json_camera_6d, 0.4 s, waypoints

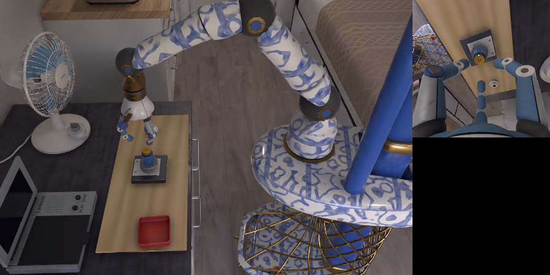R -193 -6 1083, 0 73 68, -68 -50 53, 52, tips 0 -34 146, 29 17 147, -29 17 147. Base. Camera 911, -1 -73 -69
{"arm": {"position": [-0.193, -0.006, 1.083], "rotation": [-0.731, 0.465, -0.498, -0.682, -0.502, 0.532], "gripper": 0.052, "thumb": [0.000, -0.034, 0.146], "index": [0.029, 0.017, 0.147], "middle": [-0.029, 0.017, 0.147]}, "base": [0.000, 0.000, 0.000]}

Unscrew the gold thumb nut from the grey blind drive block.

{"arm": {"position": [-0.190, 0.008, 1.099], "rotation": [-0.956, 0.201, -0.213, -0.293, -0.655, 0.696], "gripper": 0.052, "thumb": [0.000, -0.034, 0.147], "index": [0.030, 0.017, 0.147], "middle": [-0.030, 0.017, 0.147]}, "base": [0.000, 0.000, 0.000]}
